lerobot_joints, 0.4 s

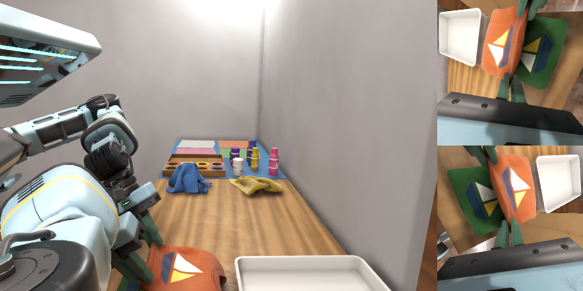R joints 132 32 -94 136 -118 90 -151, 451 -88 104, 55 5 -83, 81 -27 52, 6. L joints 143 30 -107 126 68 -60 -2, 481 31 103, 45 -31 -83, -83 20 -52, 6. Torso joints 304. Base. Camera 445 -569 455, 28 94 -22, 96 -28 2
{"right_j1.pos": 132.4, "right_j2.pos": 32.0, "right_j3.pos": -94.4, "right_j4.pos": 135.5, "right_j5.pos": -118.0, "right_j6.pos": 90.2, "right_j7.pos": -150.6, "right_grip.pos": 6, "left_j1.pos": 143.3, "left_j2.pos": 30.4, "left_j3.pos": -106.9, "left_j4.pos": 126.3, "left_j5.pos": 67.6, "left_j6.pos": -59.6, "left_j7.pos": -2.1, "left_grip.pos": 6, "t1.pos": 304.4, "forward.pos": 0.0, "left.pos": 0.0, "turn_left.pos": 0.0}

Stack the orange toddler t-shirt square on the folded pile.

{"right_j1.pos": 130.8, "right_j2.pos": 28.2, "right_j3.pos": -98.0, "right_j4.pos": 140.3, "right_j5.pos": -123.8, "right_j6.pos": 94.0, "right_j7.pos": -146.0, "right_grip.pos": 5, "left_j1.pos": 140.7, "left_j2.pos": 31.2, "left_j3.pos": -108.6, "left_j4.pos": 133.6, "left_j5.pos": 57.0, "left_j6.pos": -62.7, "left_j7.pos": 6.6, "left_grip.pos": 0, "t1.pos": 304.4, "forward.pos": 0.1, "left.pos": 0.2, "turn_left.pos": 0.0}
